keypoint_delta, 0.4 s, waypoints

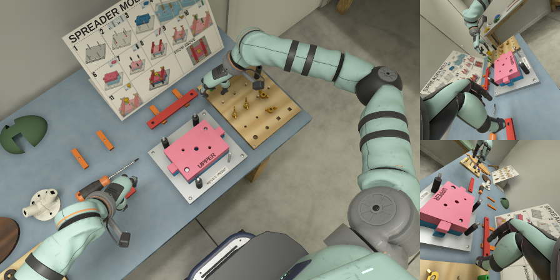R 10 848 447, 1 100 0, -98 1 -17, 21, tips 13 16 104, 13 62 105, 6 37 62. L -197 812 155, -1 100 0, -33 0 -95, 27, tips 13 -12 105, 13 -67 105, 6 -37 62. Base. Camera 959, 0 94 34, 100 0 0

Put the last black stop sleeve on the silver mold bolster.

R623530606505500504496501502t500500500i500499500m500500500 L500500501499500495502500503t500500500i500500500m500500500 B500500500
